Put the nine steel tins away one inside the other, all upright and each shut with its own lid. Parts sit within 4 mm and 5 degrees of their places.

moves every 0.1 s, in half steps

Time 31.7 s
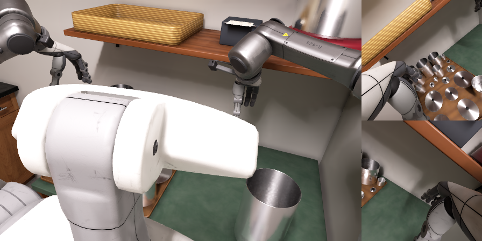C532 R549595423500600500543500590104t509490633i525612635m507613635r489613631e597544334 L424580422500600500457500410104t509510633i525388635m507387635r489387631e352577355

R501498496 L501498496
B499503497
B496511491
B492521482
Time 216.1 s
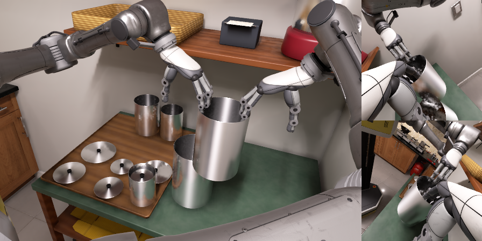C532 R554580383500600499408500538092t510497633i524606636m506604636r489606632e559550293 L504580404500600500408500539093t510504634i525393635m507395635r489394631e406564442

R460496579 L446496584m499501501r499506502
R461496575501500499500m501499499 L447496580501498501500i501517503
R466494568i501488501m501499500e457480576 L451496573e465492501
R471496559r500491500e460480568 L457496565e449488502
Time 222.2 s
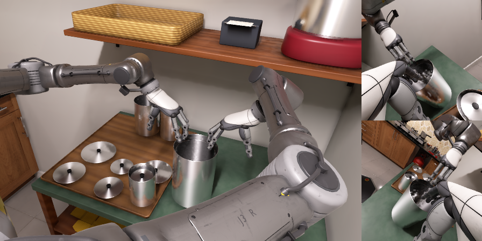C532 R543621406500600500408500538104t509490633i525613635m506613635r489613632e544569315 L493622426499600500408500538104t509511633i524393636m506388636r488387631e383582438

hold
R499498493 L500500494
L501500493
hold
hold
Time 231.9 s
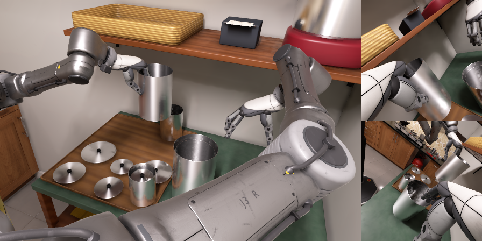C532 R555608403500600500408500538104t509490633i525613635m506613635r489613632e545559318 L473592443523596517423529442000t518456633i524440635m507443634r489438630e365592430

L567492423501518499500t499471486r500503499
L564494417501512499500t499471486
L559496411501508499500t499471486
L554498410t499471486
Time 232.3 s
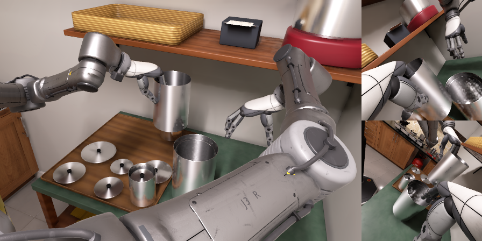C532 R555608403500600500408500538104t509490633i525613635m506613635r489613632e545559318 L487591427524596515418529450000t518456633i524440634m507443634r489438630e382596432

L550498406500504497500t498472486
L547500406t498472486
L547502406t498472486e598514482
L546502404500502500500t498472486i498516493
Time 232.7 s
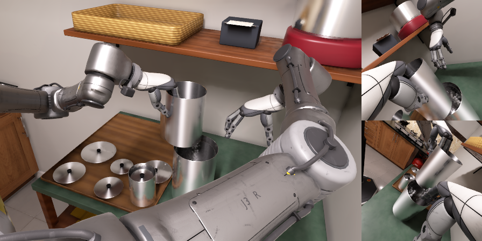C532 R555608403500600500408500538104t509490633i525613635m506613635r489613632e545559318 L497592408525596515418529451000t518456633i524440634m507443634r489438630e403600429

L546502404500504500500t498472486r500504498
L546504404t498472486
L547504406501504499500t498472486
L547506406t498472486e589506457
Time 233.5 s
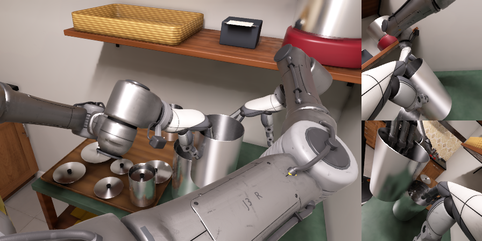C532 R555608403500600500408500538104t509490633i525613635m506613635r489613632e545559318 L517600371525596514416529454000t518456633i524441634m507443634r489438630e438605412

L529580463500506497500t497472487i498516493m499507497r500504498e486534480
L520592486500508497500t497472487e460536494
L513598504500508497500t497472486e446532505
L506600517500508497500t497472486m500508496e438530511
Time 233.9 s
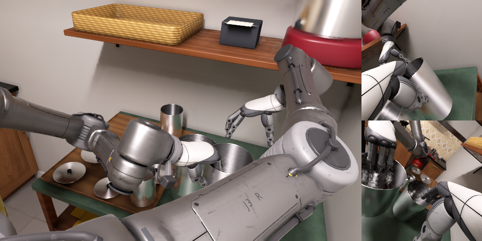C532 R555608403500600500408500538104t509490633i525613635m506613635r489613632e545559318 L523619366526596513414529458000t518456633i525441635m506443635r489437630e433612409

L501598524499508499500t497472486i497515493e436526512
L501596524499508499500t497472486e439522509
L500586523500508497500t497472486m499507496e449518505
L500572520t497472486e459514504
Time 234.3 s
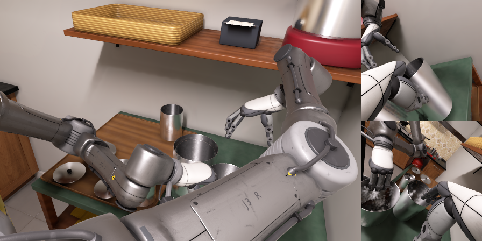C532 R555608403500600500408500538104t509490633i525613635m506613635r489613632e545559318 L524639370527596511412529463000t518456633i525441634m507443635r489437630e421617410

L497550514500504497500t497472486
L499532510t497472486
L497514506501502499500t497472486
Lt497472486
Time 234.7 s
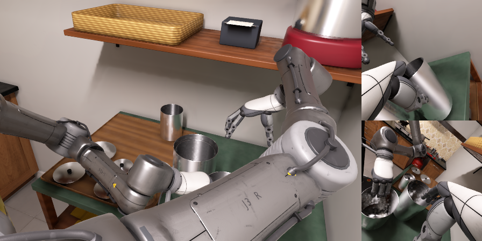C532 R555608403500600500408500538104t509490633i525613635m506613635r489613632e545559318 L524647373527596511411529465000t518456633i525441634m506443635r489437630e417619410

Lt496472487
L497496497t496472487
Lt496472487
Lt496472487
L499498499t496472486
Lt496472486
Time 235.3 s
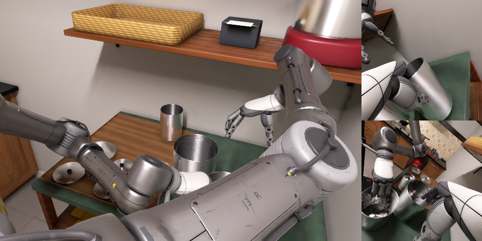C532 R555608403500600500408500538104t509490633i525613635m506613635r489613632e545559318 L524647373527596511411529465000t518456633i525441634m506443635r489437630e417619410

Lt496472487
Lt496472487
Lt496472487
Lt496472487
L499504499t496472487
L504516499t496472487
L506522497t496472487
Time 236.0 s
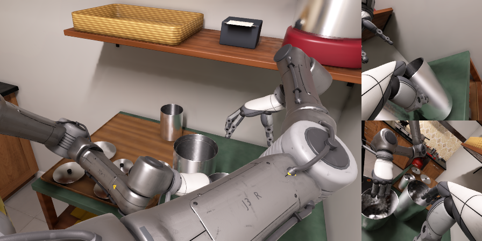C532 R555608403500600500408500538104t509490633i525613635m506613635r489613632e545559318 L525649373527596511411529465000t518456633i525441634m506443635r489437630e417619410

L504520499t496472487
L500518500t496472487
L497514500t496472487i497516493
L496506501t496472487
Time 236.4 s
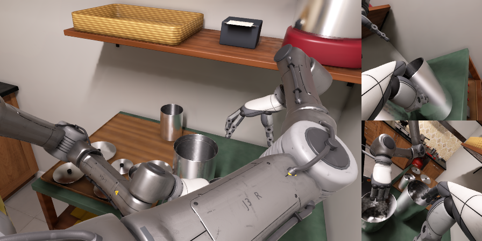C532 R555608403500600500408500538104t509490633i525613635m506613635r489613632e545559318 L525654373527596511411529465000t517456633i526441634m506443634r489437630e416621408

L497500500t495472487i496515493
Lt495472487
Lt495472487
Lt495473487i498516492
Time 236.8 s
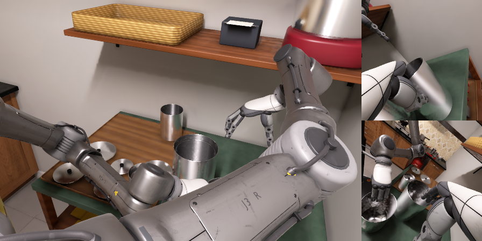C532 R555608403500600500408500538104t509490633i525613635m506613635r489613632e545559318 L525654373527596511411529465000t518456633i523441634m506443634r489438630e415621408

L499500499500500500500t497486495i500508497m500504499r500502499
Lt500500501i501500500m500500501r500499500
Lt500501500i500499500m500499500
Lr500499500
Lt500500499i499500500m500499499r500499500
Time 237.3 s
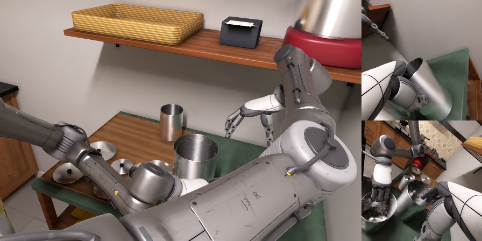C532 R555608403500600500408500538104t509490633i525613635m506613635r489613632e544559318 L525654373527596510411529465002t517458634i524439635m506441635r489436630e415621408

Lt500501500i500499500m500499500r500499500
Lt499505500i500495500m500495500r500495500
Lt498510500i501489500m500490500r500491501
Lt498513500i501487500m500488500r500488501
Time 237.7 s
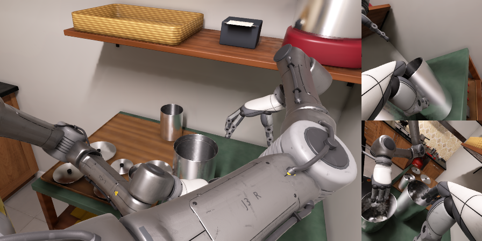C532 R555608403500600500408500538104t509490633i525613635m506613635r489613632e544559318 L525654373527596511411529465017t516466634i524431635m506434635r489429631e415621408

L499498499t498512500i501488500m500488500r500488501
Lt498509500i500491500m500490500r500490500
Li500496501r500495500
Lr500499500
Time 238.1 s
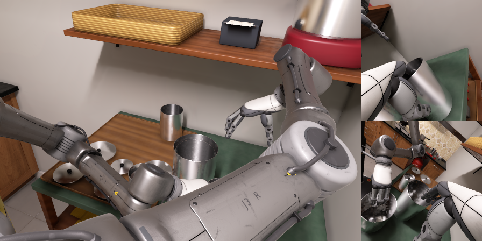C532 R555608403500600500408500538104t509490633i525613635m506613635r489613632e545559318 L525654373527596511411529465039t514477634i524420636m506422635r489418631e415621408

Li500501500r500501500
Lr500502500
Lr500502500
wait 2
R499502490t501505501i500494501m500497500r500496500 L499480499t499504500i500496500m500495500r500496500e511488509
R500506483t501506501i500493501m500495500r500495500 L499460499t499508500i500492500m500492500r500493500e515482513
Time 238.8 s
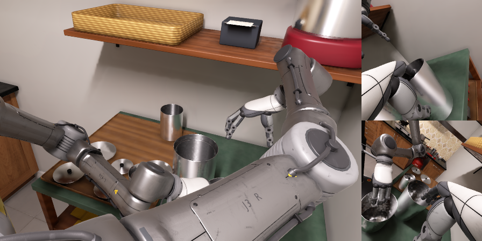C532 R555608402500600500408500538100t509493634i525609635m506611635r489611632e545559317 L525652373527596511411529465044t514479634i524419635m506419635r489418631e416621409

R503510477 L500436497t498510500i500490500m500490500r500490500e523474517
R504514470t500501500i499500500m501500500r500496500 L500420497t498511500i500489500m500490500r500490500e527470519
R506518463500500497500t500507501i500496501m500498500 L499412499t498511500i500489500m500489500r500489500e530468519
R509522458t500499500i500499500r500500499 L497418500t498511500i500489500m500489500r500489500e528468520
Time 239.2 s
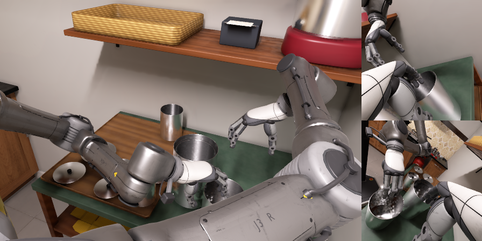C532 R557612397502600500408501538091t510499635i525604636m506608635r489606632e549563310 L525636373528595510411530465072t511493634i524405635m506405635r489404631e420615413

R509526455t500502500i500499500m500499500r500500499 L493438504501506504500t498511500i500490500m500489500r500489500
R509528452t500509500i500496500m500497500e519518462 L487464513501514507500t499509500i500492500m500491500r500492500
R510528451499500499500t500518501i499491501m500495500r500499500 L481484518500522511500
R512528452t499497500i500501500m500499500 L479494521500528514500r500498500
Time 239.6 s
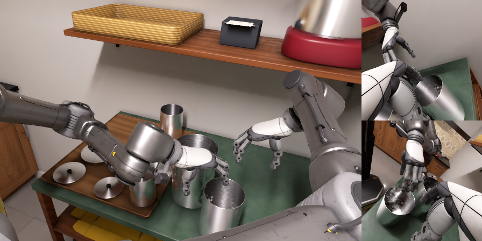C532 R560618387502600500408502538075t512510635i524598637m506603635r489606631e554567300 L522630376523597508406524476092t510503634i525395635m506394635r489394631e420608419

R509530452499502499500t498489499i500506499 L477500522500532514500
R509530452t498488498 L480500522498534516500
R510530451499500499500 L480500522498534516500
R513528451499500499500 L479502521498532516500
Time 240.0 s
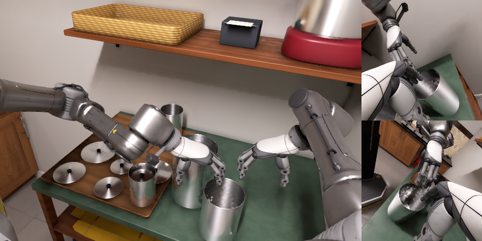C532 R562625377504600499408504539092t510497634i525605635m506605635r489606631e557572290 L518630381513599504401513499093t510504634i524395635m506394635r489394632e415597428

R510526456 L479502521498532516500
R507524459 L479502521500532517500
R504522465499500499500 L479502524501534516500
R502520470 L480502522500532514500
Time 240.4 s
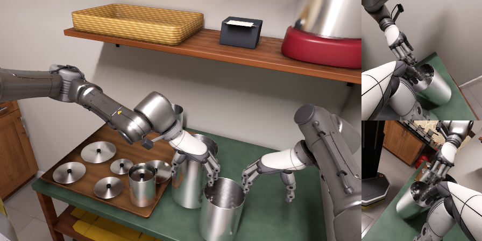C532 R564630369505600498408505539093t510496634i525605635m506605635r489606631e558575282 L514631385503600503403502523093t510504634i524395635m506394635r489394632e412585435

R490518479 L481500521499528513500
R485516487 L486502517499524513500
R480512497 L497504511499518510500
R480508503500502500500 L506508506500510506500
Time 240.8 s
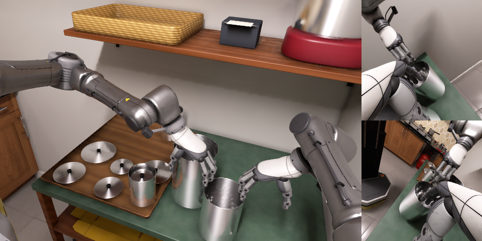C532 R561634368505600498408505539093t510496634i525605635m506605635r489606631e558578279 L512632389496600502408495538093t510504634i524395635m506394635r489394632e412575438

R484504504e500496508 L513510499500504503500
R489500503e500496508 L516508493e524498496
R493498501 L511504492
hold
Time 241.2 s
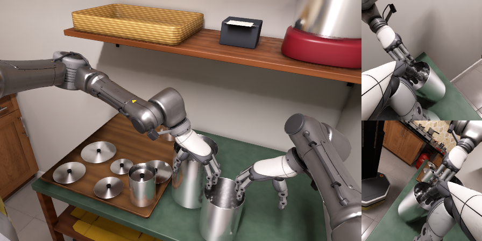C532 R560634368505600498408505540093t510496634i525605635m506605635r489606631e559578279 L515634388495600502408494539093t510504634i525395635m506394635r489394632e416575437

R497498497
L497498500
hold
hold
R497498500
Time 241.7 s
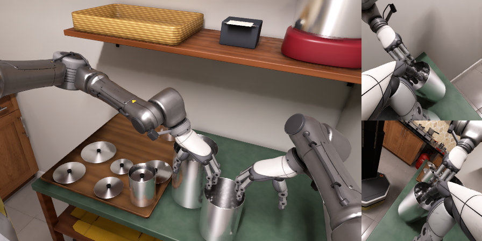C532 R560634368505600498408505540093t510496634i525605635m506605635r489606631e559578279 L515634388495600502408494539093t510504634i525395635m506394635r489394632e416575437

R496498501 L497498500
hold
hold
L499500499
hold
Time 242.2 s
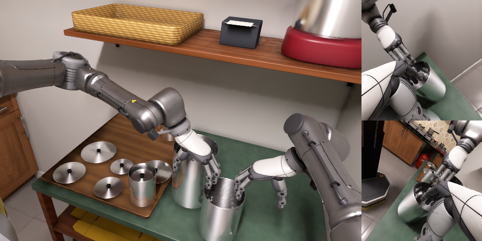C532 R559634369505600498408505540093t510496634i525605635m506605635r489606631e558578279 L515634388495600502408494539093t510504634i524395635m506394635r489394632e416575437

R499504499 L499504499
R497516497 L497516497
R497524497 L499524496
R497524497 L497524497
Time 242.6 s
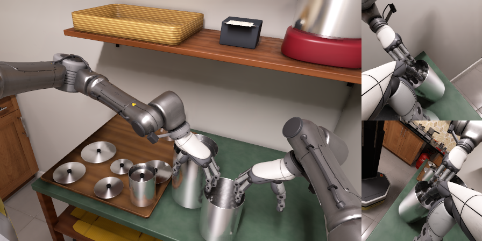C532 R559637369504600498408505540093t510496634i525605635m506605635r489606631e558580279 L515637388495600502408494539093t510504634i525395635m506394635r489394632e416577437

R499520499 L499520499
R499518499 L497518497
R500514497 L496514499
R504506496 L492506500
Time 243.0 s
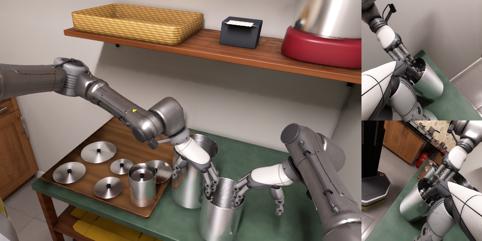C532 R559641369505600498408505540093t510496634i525605635m506605635r489606631e557582280 L514641388495600502408494539093t510504634i525395635m506394635r489394632e415580436

R507500493 L489500503
R509496494 L487498504
R507498493 L489498503
R504498496r500498501 L493498501500502500500
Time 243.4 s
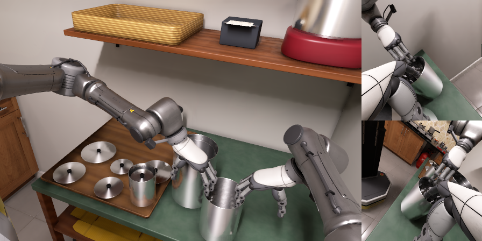C532 R561642368504600498408505540095t510496634i524609634m506607635r489609630e557582279 L513642389495600502408495539095t510504634i525391634m506393635r489391631e414580437

Ri501495501 Li501505502r499504500
Ri501494502r500496501 L494498500i501506502m500502501
R501492496i501493502r500495501 L494492500i501507502r499505501
R501480496i501492502m500498500 L494482500i500508502m500503501
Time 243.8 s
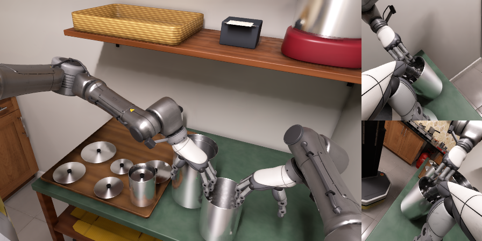C532 R561641368504600498408505540096t510497634i525610635m506607635r489609631e557581279 L513641389495600502409495540096t510504634i525390635m506393635r489391631e413579437

R501462496i500491502r500494501 L496462501i500509502r500506501
R503440494r499494501 L494442500i500509502
R503422494i500490501m500498500r499494501 L494424500i500509502m501502500r500506501
R504408496r499493501e513452504 L494412500i500510502r499506501
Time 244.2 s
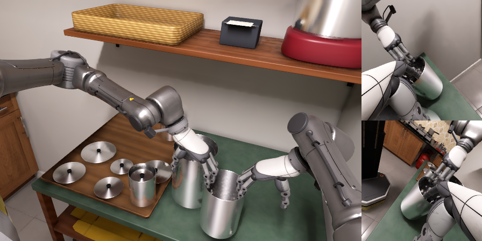C532 R561631368505600498408505539095t510497634i525608635m506606635r489608631e559577278 L513631388495600502409495540095t510504634i525391635m506394636r489392631e414573438

R504404496i500490501e511450506 L494404500500498500500r499506501
R504400496i500490502m500498500e510450507 L494402500i500511501r499507501
R501402496i500489502r499493501e508450509 L494402500m500502499
R503402494 L493404501i500511501
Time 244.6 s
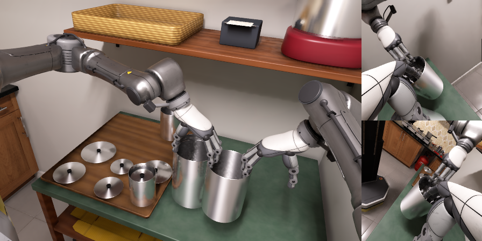C532 R561612368505600498408505539094t510497634i525608635m506606635r489608631e561567278 L513611388495600502408495539093t510504634i525393635m507395635r489393631e415560440

R504402496i500489502r499493501 L493404501
R504400496i501488502 L493402501m499501500
R500408500m501498501r499492501 L491408506i501511502
R496420510i501488503 L486422514r499507500
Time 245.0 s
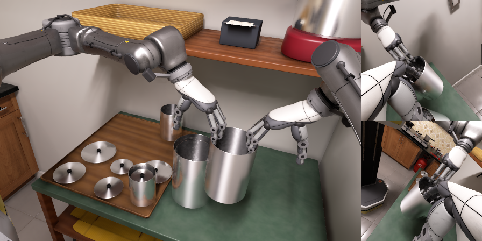C532 R560593368505600498408505539094t510497634i525607635m507605635r489607631e562557280 L513593389495600502408495540093t510504634i525393635m506395635r489393631e415548441

R486442531 L476444535
R471468556499500499500i500488502m500499500 L461470561e449472508
R461488575e475482578 L451488579i500512502r499507501
R457496582500498500500 L446498587500498500500m500500501
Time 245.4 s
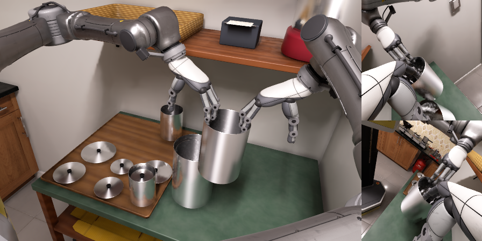C532 R555586379504600498408505539092t510497634i525606636m507604636r489606631e560552291 L508585399495600502408495540093t510504634i525393635m506395635r489394631e406542443

R458496580m499500500 L447498586
R458496578501500499500 L447498583
R463496570m500501499 L451496576501498501500i501512502
R467496563r500494500 L456496569
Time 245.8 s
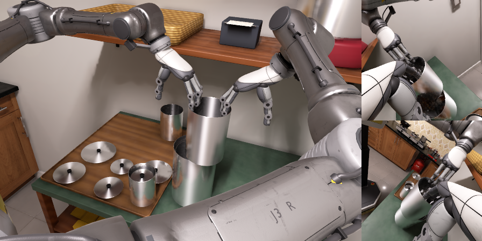C532 R546585397504600498408505538093t510496634i525606636m506605636r488606632e552551308 L498585416496600502408495539093t510504634i525394635m506395636r489394631e392541444

R476496549501500499500m500501500 L463496556i500513502
R484498532 L473498541501498501500r499506501
R494498517i501488501 L481498521
L490498507
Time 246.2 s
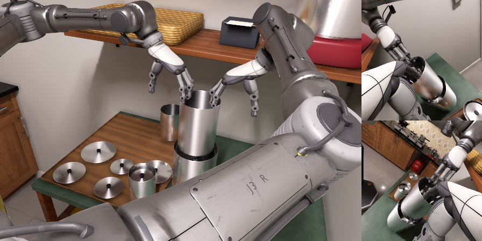C532 R541586406504600498407505538093t510496634i525606635m506606635r489606631e546549317 L493585425495600502408495538093t510504634i525394635m506395636r489394631e386541443

R506496492501500499500
R507496490r499495501 Lr499506501
Ri500488502 L494496500i501513502
hold
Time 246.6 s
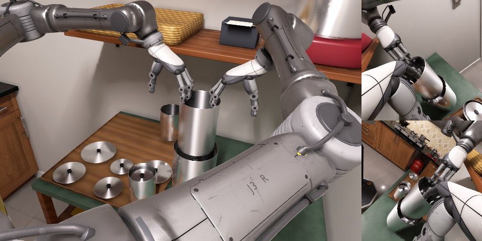C532 R541586406505600498407505537093t510496634i525606635m506606636r489606631e546549317 L493585425495600502408495538093t510504634i525394635m506395636r489394631e386541443

R506504494 L493504501
R507514493 L496514501
R509528492 L497528500
R510542490i500487502e499518501 L496542499
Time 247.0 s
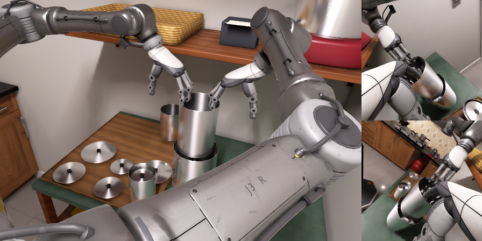C532 R541589406505600498407505537093t510496634i525606635m506606636r489606631e546551317 L494589426495600502408495538093t510504634i525395636m506395636r489394631e386542443

R509554492e497526500 L494554497
R507558493r499494501e496528499 L496560499
R506566492i500486502 L494568500
R506570492 L494572500
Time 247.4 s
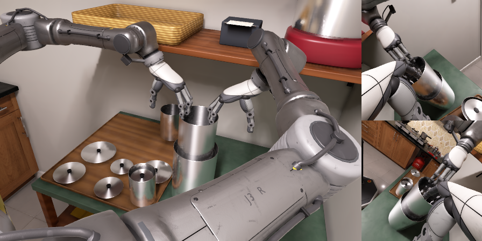C532 R541601406505600498407505537093t510496634i525606635m506606636r489606631e546557316 L494601426495600502408495538093t510504634i525394636m506395636r489394631e386548444

R506576492 L493578499r499505501e500534500
R507576493r499495501 L493578499
R509576492 L494576500
R509576492e483534508 L494576500i500512502
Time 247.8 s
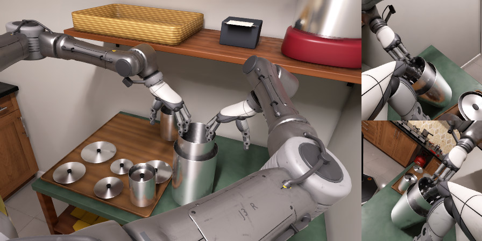C532 R541618406504600498407505537093t510496634i525606635m506606636r489606632e544567316 L494617426495600502408495538093t510504634i525394636m506395636r489394632e386556444

R506576492e482532510 L493578499
R506574492e480532508 L493576499
R506564492e482528513 L493566499i500513501
R506550492 L494552500
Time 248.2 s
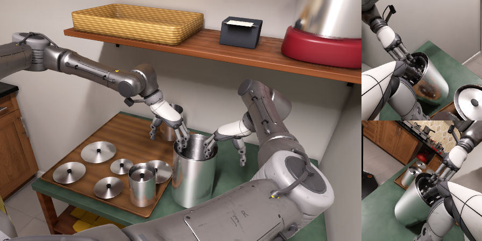C532 R541633406504600498407505537093t510496634i525606635m506606636r489606632e542573317 L494633426495600502408494538093t510504634i525394636m506395636r489394632e388564443

R509532492 L494534500
R507520490 L493522499
R507512490 L493514499r500504500
R509508492r499495500 L494510500
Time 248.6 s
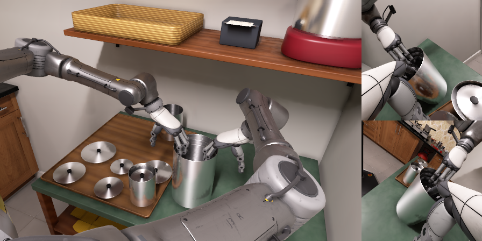C532 R541639406504600498407505537093t510496634i525606635m506606636r489606632e540576318 L494638426495600502408495538093t510504634i525395635m506395636r489394632e388567442

R509504492 L494508500i500512502
Rr499496500 Lr499504500
hold
L494500500
Rt500499500m500501500 Lt500501500i500511502m500498500r499503501
